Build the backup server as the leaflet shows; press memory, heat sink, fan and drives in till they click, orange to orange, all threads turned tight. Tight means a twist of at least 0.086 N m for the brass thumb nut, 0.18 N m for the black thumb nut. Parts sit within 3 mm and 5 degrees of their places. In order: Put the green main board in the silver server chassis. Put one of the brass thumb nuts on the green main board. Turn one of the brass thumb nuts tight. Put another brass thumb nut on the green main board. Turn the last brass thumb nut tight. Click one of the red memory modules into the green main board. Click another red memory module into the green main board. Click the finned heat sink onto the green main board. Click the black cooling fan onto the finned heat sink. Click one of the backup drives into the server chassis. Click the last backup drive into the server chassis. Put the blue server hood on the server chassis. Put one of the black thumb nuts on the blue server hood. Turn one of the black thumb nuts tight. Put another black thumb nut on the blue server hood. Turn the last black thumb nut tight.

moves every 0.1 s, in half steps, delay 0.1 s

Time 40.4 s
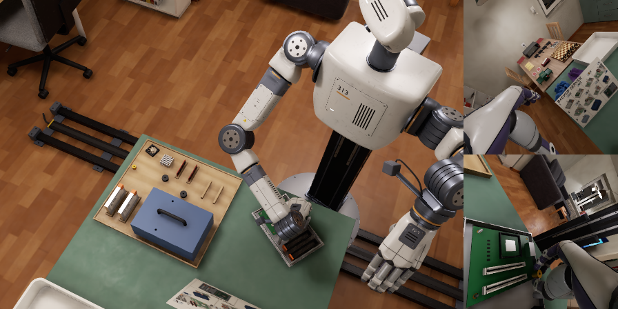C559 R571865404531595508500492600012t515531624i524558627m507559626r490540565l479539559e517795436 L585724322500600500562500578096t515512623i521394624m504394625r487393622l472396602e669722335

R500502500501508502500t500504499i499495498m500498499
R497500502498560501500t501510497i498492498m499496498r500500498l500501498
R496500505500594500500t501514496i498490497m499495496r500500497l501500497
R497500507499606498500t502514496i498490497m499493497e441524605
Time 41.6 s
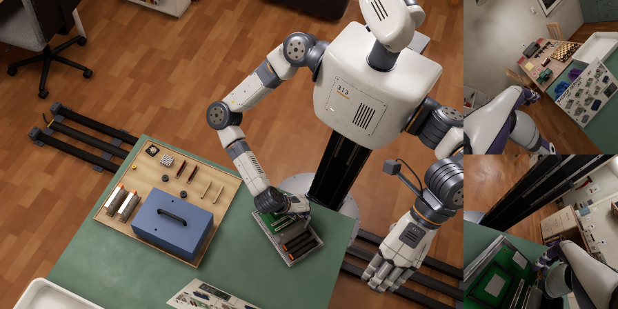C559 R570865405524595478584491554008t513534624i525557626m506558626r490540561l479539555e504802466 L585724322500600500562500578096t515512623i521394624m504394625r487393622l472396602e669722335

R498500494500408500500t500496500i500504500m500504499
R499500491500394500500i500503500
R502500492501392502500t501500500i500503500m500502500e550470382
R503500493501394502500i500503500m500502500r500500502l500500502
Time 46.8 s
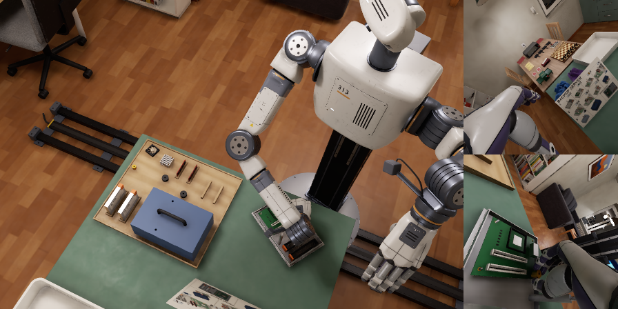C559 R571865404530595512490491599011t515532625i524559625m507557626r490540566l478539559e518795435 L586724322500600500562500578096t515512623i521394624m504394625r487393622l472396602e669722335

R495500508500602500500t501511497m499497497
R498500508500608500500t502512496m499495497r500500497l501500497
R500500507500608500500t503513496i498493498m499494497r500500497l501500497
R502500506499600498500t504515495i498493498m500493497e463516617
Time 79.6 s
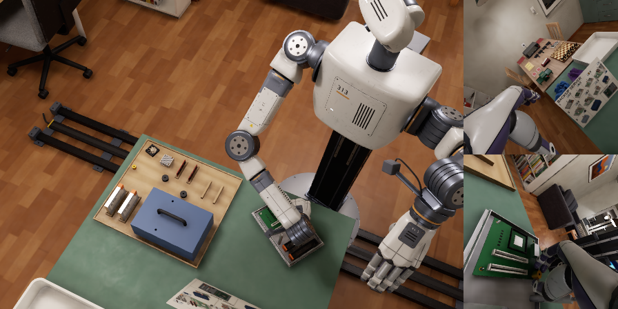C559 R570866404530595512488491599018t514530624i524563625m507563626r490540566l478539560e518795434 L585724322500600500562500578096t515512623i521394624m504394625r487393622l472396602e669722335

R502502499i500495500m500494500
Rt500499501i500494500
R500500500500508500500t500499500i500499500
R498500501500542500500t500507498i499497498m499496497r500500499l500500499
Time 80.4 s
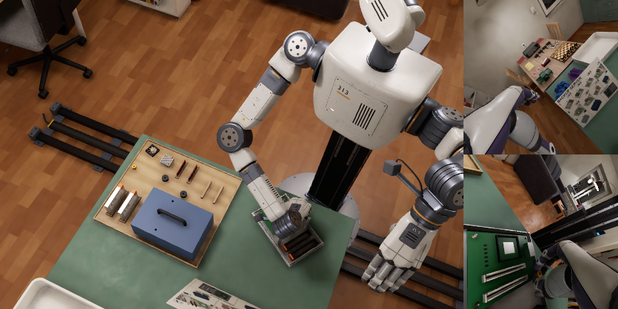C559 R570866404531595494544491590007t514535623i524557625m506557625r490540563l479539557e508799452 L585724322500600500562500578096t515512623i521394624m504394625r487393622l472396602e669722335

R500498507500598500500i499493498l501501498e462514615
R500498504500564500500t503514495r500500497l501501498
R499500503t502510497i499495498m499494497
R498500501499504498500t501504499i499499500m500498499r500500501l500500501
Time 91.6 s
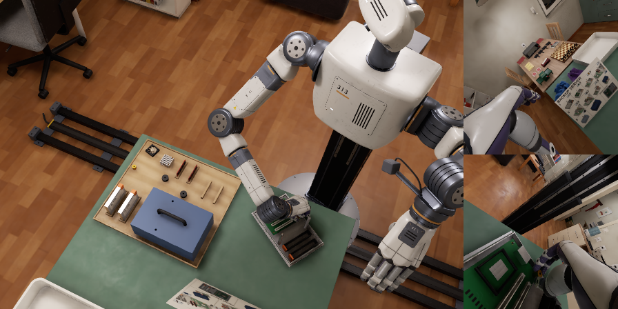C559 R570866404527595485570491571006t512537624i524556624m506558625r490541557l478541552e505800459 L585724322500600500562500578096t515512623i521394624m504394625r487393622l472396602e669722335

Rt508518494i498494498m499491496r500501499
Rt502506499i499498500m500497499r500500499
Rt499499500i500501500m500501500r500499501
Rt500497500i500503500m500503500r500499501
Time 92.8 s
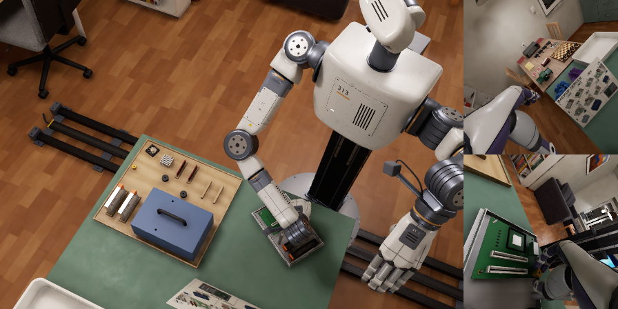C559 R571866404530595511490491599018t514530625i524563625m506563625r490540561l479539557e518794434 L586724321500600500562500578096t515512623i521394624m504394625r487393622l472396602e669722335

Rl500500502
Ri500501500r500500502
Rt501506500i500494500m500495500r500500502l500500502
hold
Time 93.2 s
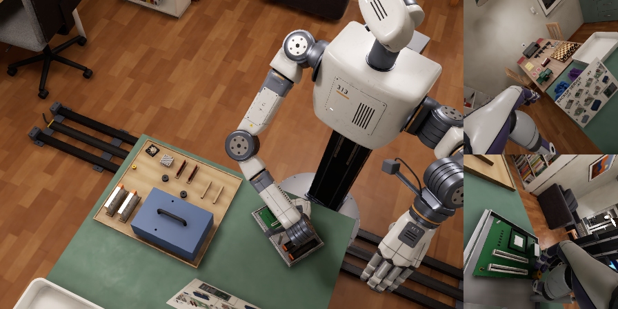C559 R570866404529595512489491599018t514530625i524563626m506563625r490540565l478539558e518794434 L585724322500600500562500578096t515512623i521394624m504394625r487393622l472396602e669722335

R500500500t501506500i500494500m500495500
Rt500501500i499498500m500495500
Rt500502499i499497499m500499499
Rt501511497i498493498m500496498r500500499l501500499
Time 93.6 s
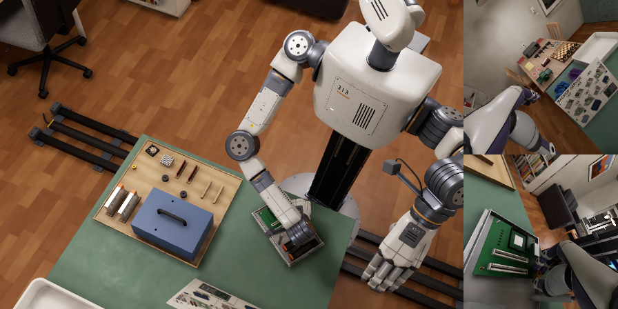C559 R570866404529595512489491599010t515534625i524559626m506558626r490540566l478539559e518794434 L585724322500600500562500578096t515512623i521394624m504394625r487393622l472396602e669722335

R498500501500526500500t502520493i498489496m499493496r500500497l501500497
R498500504500574500500t503525490i498487495m499489495
R497500507499584498500t503523491r500500497
R498500504501550497500t505522491i497487495m500489495r500500497l501500498
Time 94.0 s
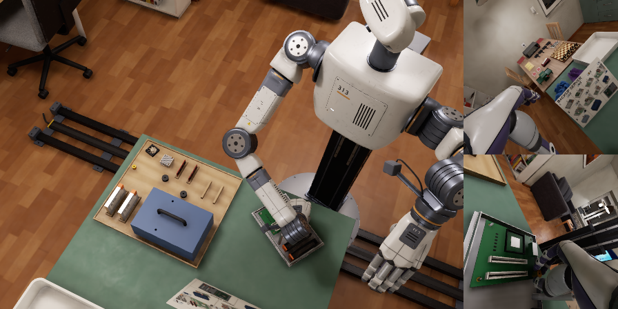C559 R570866404531595502520491598006t512536624i525557626m506558625r490540564l479539557e512797443 L585724321500600500562500578096t515512623i521394624m504394625r487393622l472396602e669722335

Rt507523491l501501498
Rt509523491r500500497l500500498
Rr500500497l500500498
R498498501498508501500t508517494i498492497m499493496l500500498
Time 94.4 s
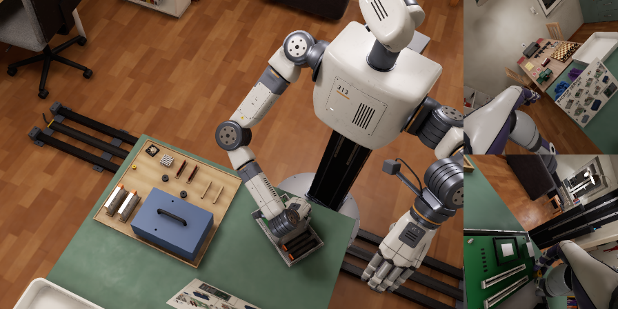C559 R570866404532595498533491594006t512536624i524556625m507557625r490540561l479540555e511798445 L586724322500600500562500578096t515512623i521394624m504394625r487393622l472396602e669722335

R498500504498550501500r500501497l500501498e470506550
R500500507500586500500t508518494i497491497m499492496l500501498
R500498504499570498500t508520493i497490497m500490496
R501498502499530498500t508522492i497490497m500488495r499501499l500501499
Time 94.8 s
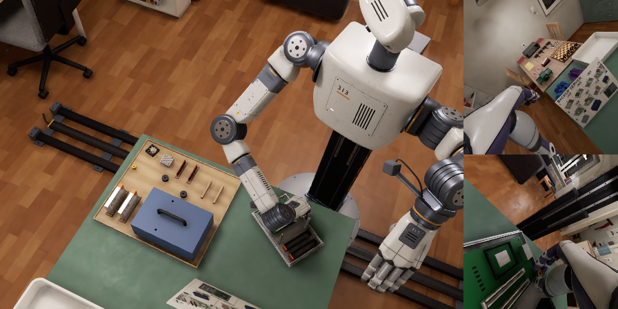C559 R570866404528595486566491575005t512536624i524555625m506559625r490541557l479541552e505800458 L585724322500600500562500578096t515512623i521394624m504394625r487393622l472396602e669722335

Rt509523491i498491496m500487494l500501499
Rm499486493r500501499
Rr500502499
Rt505512496i498495498m499493497r500501500
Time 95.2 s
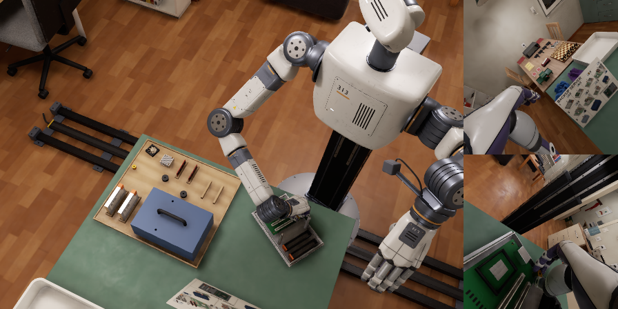C559 R570866404528595485570491571005t513537624i524555625m507559626r490541556l478542551e504800459 L585724322500600500562500578096t515512623i521394624m504394625r487393622l472396602e669722335

Rt499500500i500500501m500500501r500499501
Rt500498500i500502500m500502500r500499501
Rt500496500i500504500m500504500
R502494499t502493500i500510500m500507499r500499502l500499502
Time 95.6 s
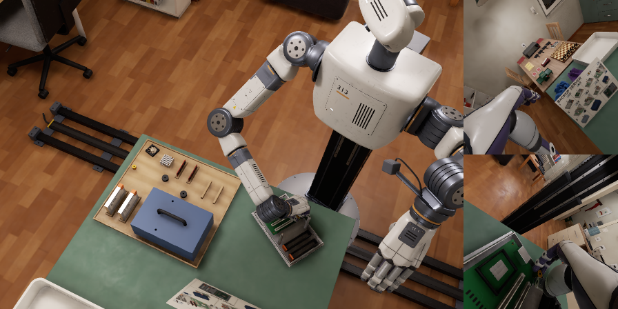C559 R570866404528595484570491571009t512534624i525556625m507561626r490541557l478542551e504800459 L585724322500600500562500578096t515512623i521394624m504394625r487393622l472396602e669722335

R502482499t502494500i499510500r500499504l501497503
R500474500t502497500m500501500l501498505
R498472501t502500500i499501500l500499503
R498478501r500501504l500500502
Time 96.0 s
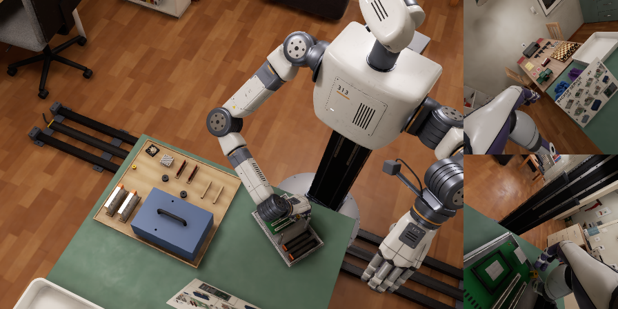C559 R570862404528595484570491571022t514529624i524566625m507566626r490540561l479539555e503799459 L585724322500600500562500578096t515512623i521394624m504394625r487393622l472396602e669722335

Ri500498500l500500502
Rr500501503
Rr500500502
Rl500500502
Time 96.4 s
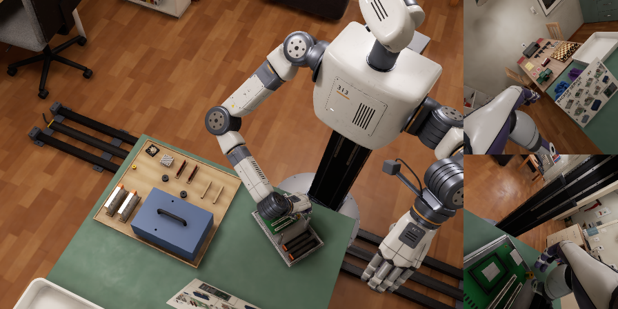C559 R570860404528595484570491571020t515530624i524564625m507564626r490541565l478539557e503798459 L585724322500600500562500578096t515512623i521394624m504394625r487393622l472396602e669722335

R498498501500502500500t500499500
R481492507501510502500r500499501
R459484517501522502500l501500501
R429482527502536503500
R407484536505550504500
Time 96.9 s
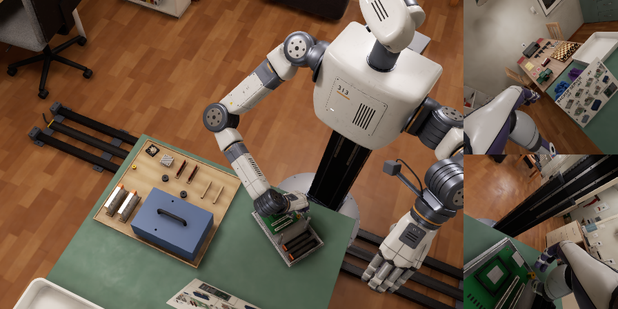C559 R564858406525595482577492563021t515529624i524564625m507564626r490540566l479539559e497796468 L585724321500600500562500578096t515512623i521394624m504394625r487393622l472396602e669722335

R393488541505558504500e454458613
R388492544505560504500e461452616
R387494542505560504500e471450609
R387496542507562503500
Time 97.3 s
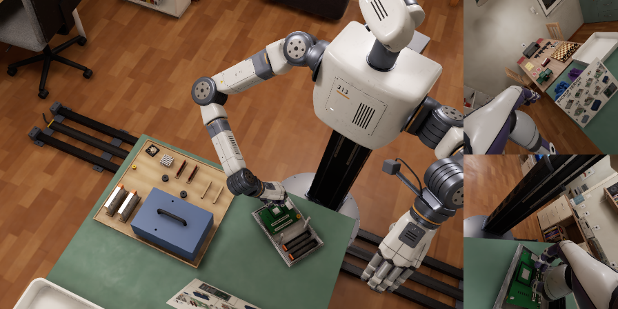C559 R545855413515596478594493532021t515529624i524564625m507564626r490540566l479539559e490789486 L585724322500600500562500578096t515512623i521394624m504394625r487393622l472396602e669722335

R386494541507562503500
R386496541507562503500
R384498542507562500500
R386498541507560500500
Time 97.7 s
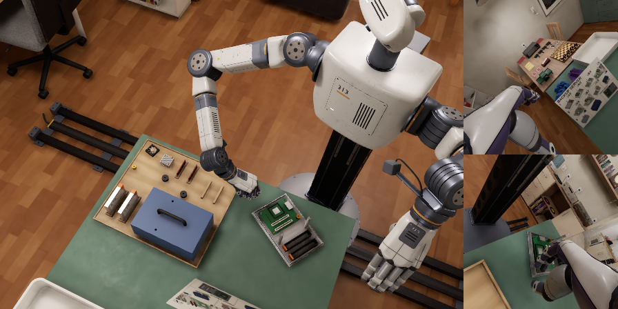C559 R518854422502598479598494483021t515529624i524564625m507564626r490540566l479539559e487777510 L585724322500600500562500578096t515512623i521394624m504394625r487393622l472396602e669722335

R386498541507560500500
R386500541507560500500
R384502542506562498500e502458539
R386500541506562498500
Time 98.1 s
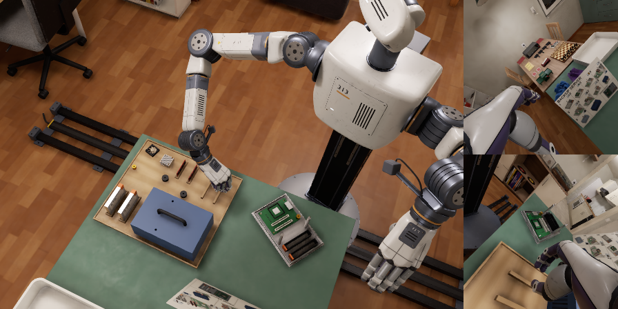C559 R493854430495599485582496442021t515529624i524564625m507564626r490540566l479539559e487768520 L585724322500600500562500578096t515512623i521394624m504394625r487393622l472396602e669722335

R386502541505562497500
R385502539505560497500
R383502540505560497500
R383504540504562495500
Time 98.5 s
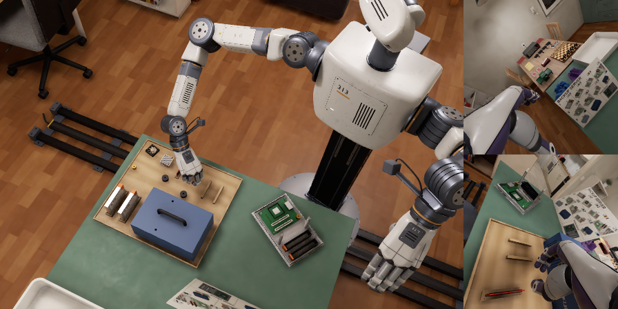C559 R469855439492599492549497413021t515529624i524564625m507564626r490540566l479539559e488764524 L585724322500600500562500578096t515512623i521394624m504394625r487393622l472396602e669722335

R384506542504562495500
R383506540504562495500
R383506540504560495500e494504487
R385508539501560494500e491508479
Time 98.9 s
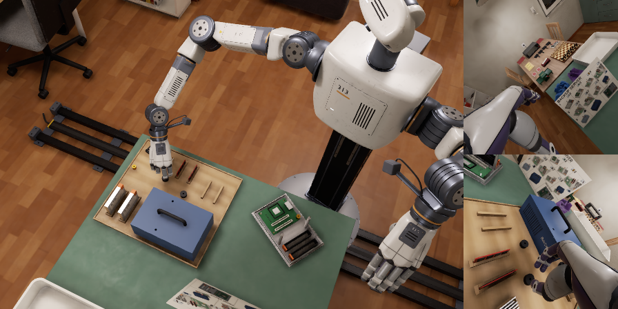C559 R445856447495600498506498400021t515529624i524564625m507564626r490540566l479539559e488765523 L585724322500600500562500578096t515512623i521394624m504394625r487393622l472396602e669722335

R391510537501558494500
R401514535501552494500
R422516527501540497500
R449518516500528500500
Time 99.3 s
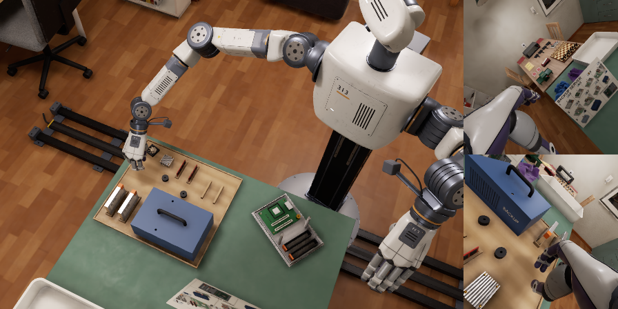C559 R423858455499600500467500405021t515529624i524564625m507564626r490540566l479539559e486769517 L585724322500600500562500578096t515512623i521394624m504394625r487393622l472396602e669722335

R477512508500514500500
hold
R500500500
R500502500501500502500
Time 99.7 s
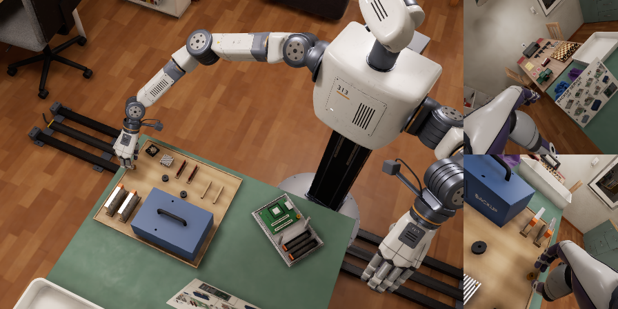C559 R418860456500600500459500409021t515529624i524564625m507564626r490540566l479539559e486771515 L585724322500600500562500578096t515512623i521394624m504394625r487393622l472396602e669722335

hold
hold
R499512498
R499524498
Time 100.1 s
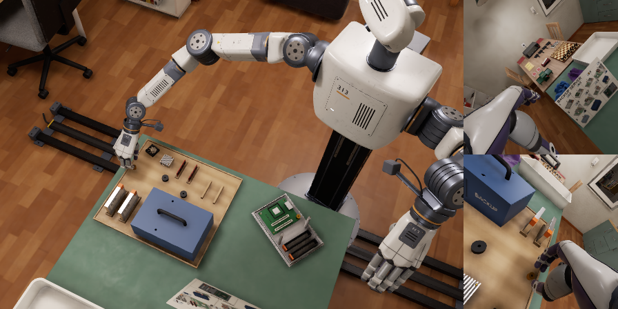C559 R418860456499600500459500409021t515529624i524564625m507564626r490540566l479539559e486771515 L585724322500600500562500578096t515512623i521394624m504394625r487393622l472396602e669722335

R501532497
R499530498
R499526498
R500518500t500506500i500495500m500494499
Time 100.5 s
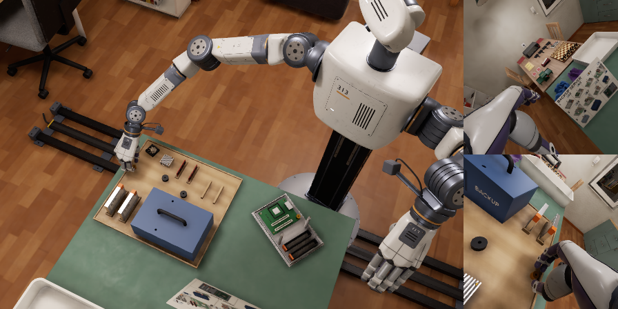C559 R418866456499600500459500409021t515529624i524564625m507564626r490540566l479539559e487776511 L585724322500600500562500578096t515512623i521394624m504394625r487393622l472396602e669722335

R502510499
R500504500500498500500i500495500m500494500
Rt500505500i500495500m500495500
R500500500500500500500t500500499i500495500m499500500
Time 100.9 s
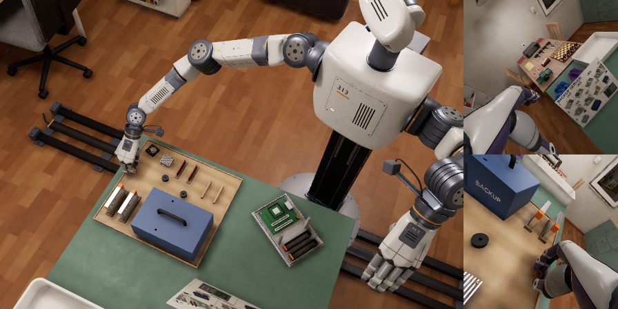C559 R418868456499600500460500409011t515534625i524560626m507559626r490540566l479539559e487777510 L585724322500600500562500578096t515512623i521394624m504394625r487393622l472396602e669722335

Rt500502499i500499499m499498499
R500500500t501509497i499498498m499496498r500500499l500500499
R500494500t502515496i499496498m500493497r500500497l500500497
R500488500t501513496
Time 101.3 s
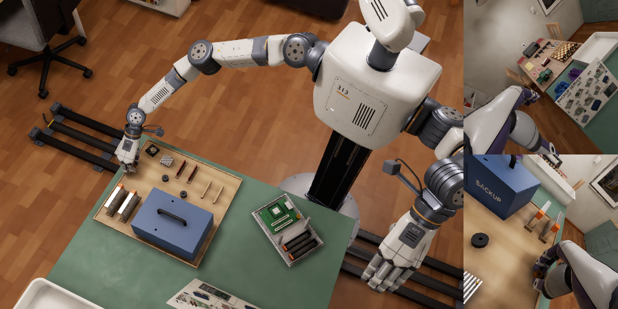C559 R418868456499600500459500409008t515535624i524558625m506558625r490540566l479539559e487777510 L585724322500600500562500578096t515512623i521394624m504394625r487393622l472396602e669722335

R498478501500502500500t501511497r500500497
R500474500t500510497i499494498r500500497l501501498
R500482500l501501498
Rr500500497l501501498
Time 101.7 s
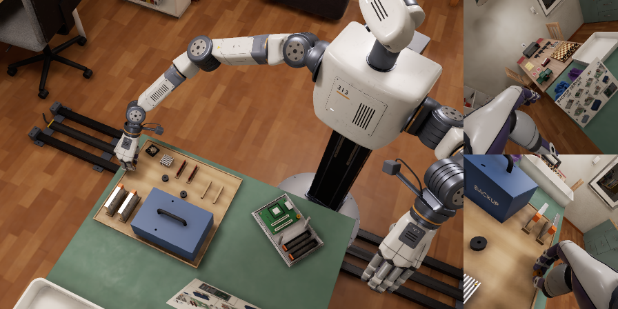C559 R418864456499600500459500409007t516536624i524558625m506558625r490540562l479540556e487774513 L585724322500600500562500578096t515512623i521394624m504394625r487393622l472396602e669722335

Rr500500497l500500498
hold
Rr500501497l500500498
R509496496500494500500
R527486490500482500500
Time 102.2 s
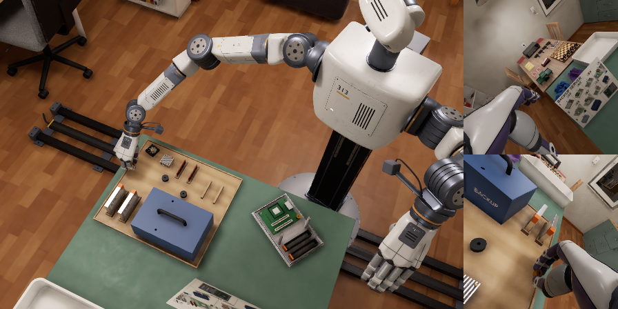C559 R418864456499600500459500409007t516536624i524558625m506557625r491540558l479540553e487774513 L585724322500600500562500578096t515512623i521394624m504394625r487393622l472396602e669722335

R551480479500466500500r499501499l500501499
R575480468500448500500e500480519
R594486461500436500500t499511496i498494498r499501499e499484513
R605488456499428498500t499513496m499493497r500502499l500501499e499490506
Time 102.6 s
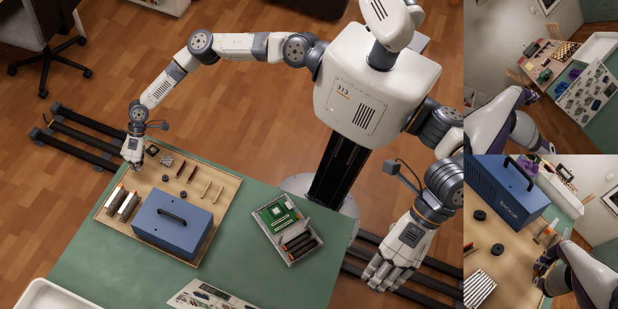C559 R430860451499600500486500401007t516536624i524558625m506557625r490541557l479541552e487770517 L585724322500600500562500578096t515512623i521394624m504394625r487393622l472396602e669722335

R610492453501426497500t500514495i498493498m499492497
R610492453502424499500t501515494i498492497
R612494452500424500500m500492496
R610494453499424498500t501515495
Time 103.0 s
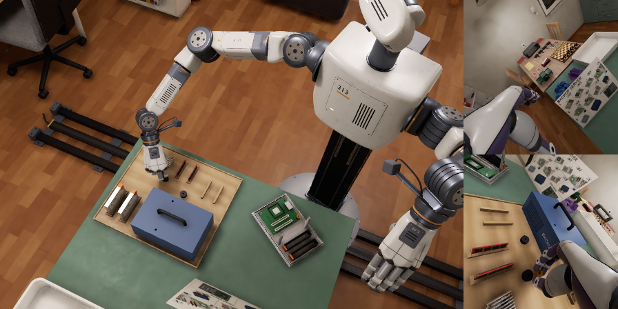C559 R453858442499600500538501407006t515536624i523558625m506557625r490543556l478542551e486770516 L585724322500600500562500578096t515512623i521394624m504394625r487393622l472396602e669722335

R610496453501424497500
R612498452501424497500e491518456
R612500452501424497500
R610500453502426499500
